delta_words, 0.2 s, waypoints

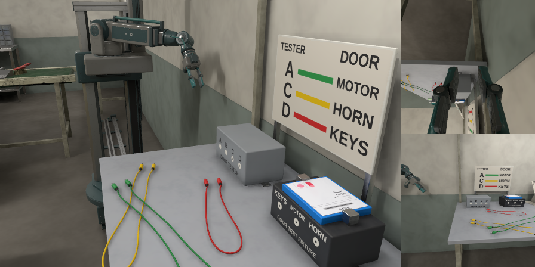R -16 315 1518, 26 81 -52, 90 0 44, 28. Base. Camera 487, 0 35 94, 100 0 0

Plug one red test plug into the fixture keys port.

R right 1 down 1 near 2 tipaway 0 B524500486
